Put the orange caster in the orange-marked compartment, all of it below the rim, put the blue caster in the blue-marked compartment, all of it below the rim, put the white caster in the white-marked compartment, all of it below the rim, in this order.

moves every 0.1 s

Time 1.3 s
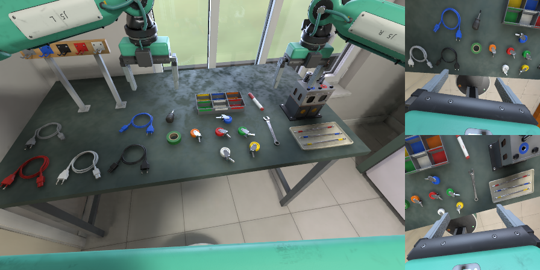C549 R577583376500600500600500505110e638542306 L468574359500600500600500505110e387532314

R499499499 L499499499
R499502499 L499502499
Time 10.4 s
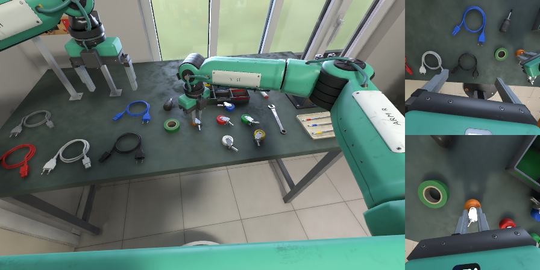C549 R496622373500600500571500571020e582557338 L438574357500600500600500505110e368537299

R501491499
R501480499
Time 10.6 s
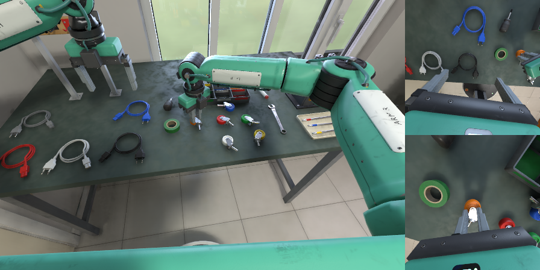C549 R496619373500600500571500571020e582557338 L438574357500600500600500505110e368537299

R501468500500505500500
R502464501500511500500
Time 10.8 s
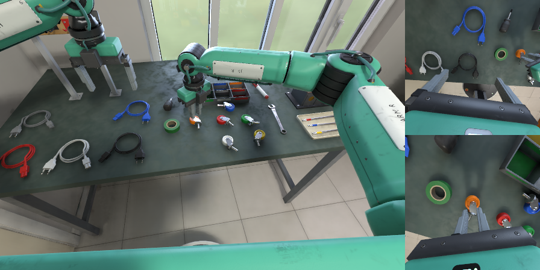C549 R496612373500600500574500567016e582554338 L438574357500600500600500505110e368537299

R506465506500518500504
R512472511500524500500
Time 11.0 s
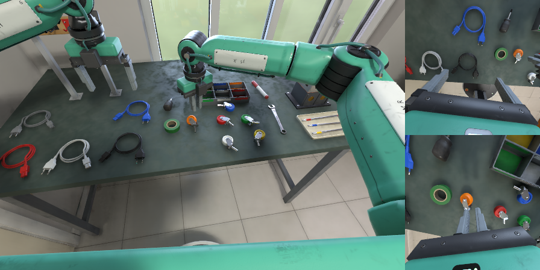C549 R498605375500600500583500555014e582550338 L438574357500600500600500505110e368537299

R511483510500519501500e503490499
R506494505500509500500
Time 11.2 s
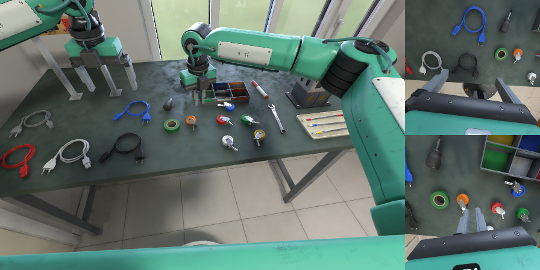C549 R500603377500600500590500545014e584547337 L438574357500600500600500505110e368537299

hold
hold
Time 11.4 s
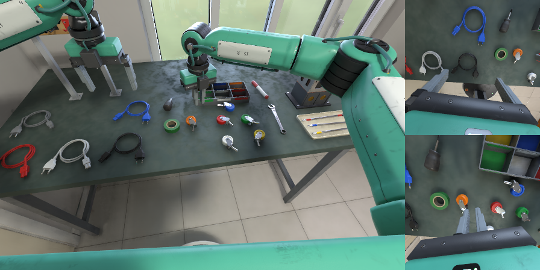C549 R500603377500600500590500544014e583547337 L438574357500600500600500505110e368537299

hold
R496505497500497500514
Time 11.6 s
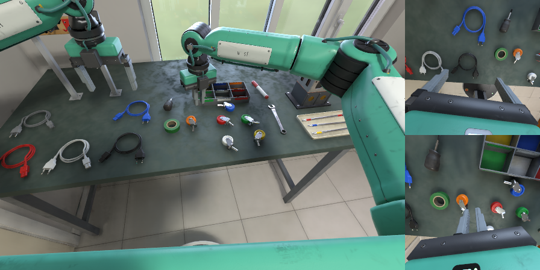C549 R499603377500600500590500544016e583547337 L438574357500600500600500505110e368537299

R490511494500495501500
R487517492500493501500
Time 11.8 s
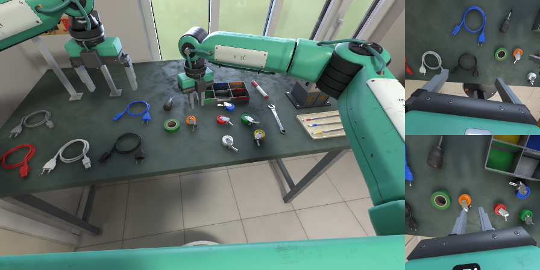C549 R497606376500600500588500548028e582548338 L438574357500600500600500505110e368537299

R487519493500492500500
R490517494500494500500
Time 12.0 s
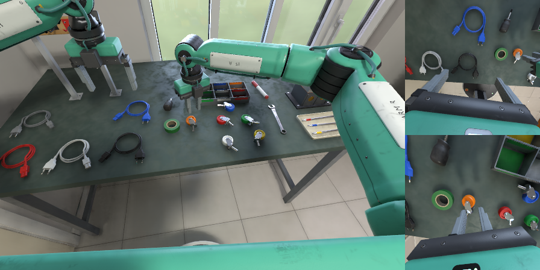C549 R494611375500600499585500553028e580551338 L438574357500600500600500505110e368537299

R495513496
R499507498
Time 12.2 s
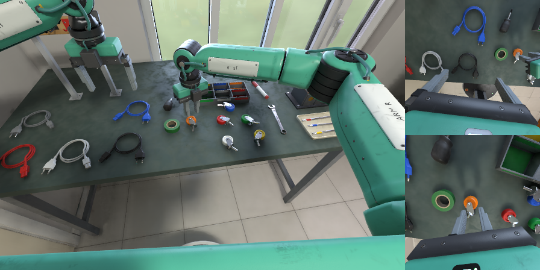C549 R493613374500600499584500554028e579552338 L438574357500600500600500505110e368537299

hold
hold
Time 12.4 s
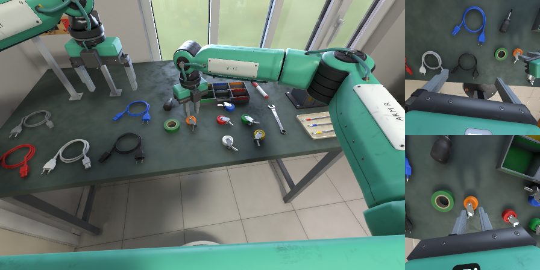C549 R493613374500600500584500554028e579553338 L438574357500600500600500505110e368537299

R497508497
R494516495
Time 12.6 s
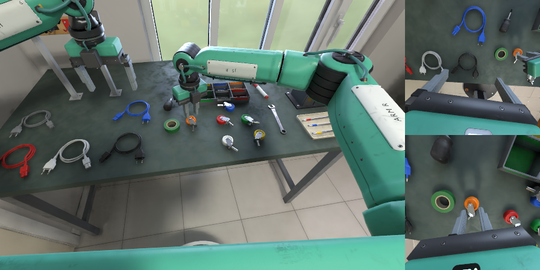C549 R492616374500600499584500554028e578553339 L438574357500600500600500505110e368537299

R496516495
R499510498
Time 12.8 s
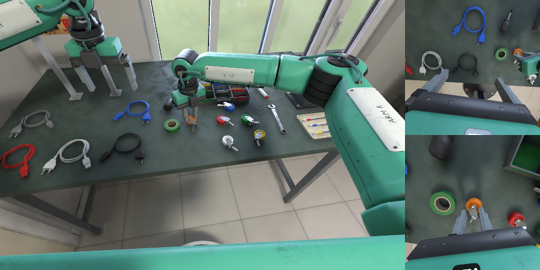C549 R491619373500600499584500554028e577555339 L438574357500600500600500505110e368537299

R503506500
R505504501
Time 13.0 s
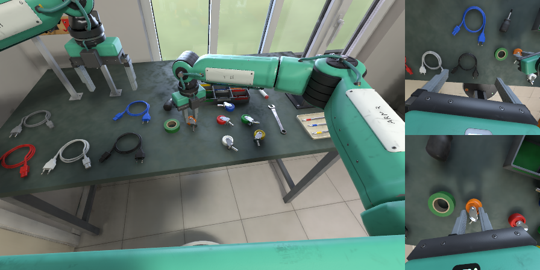C549 R492620373500600500584500554028e577556339 L438574357500600500600500505110e368537299

R505504502
R505504502
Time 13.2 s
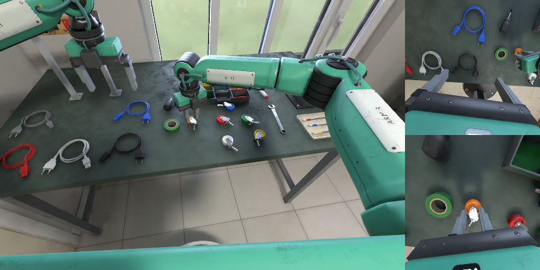C549 R492622374500600499584500554028e578557339 L438574357500600500600500505110e368537299

R503502501
hold
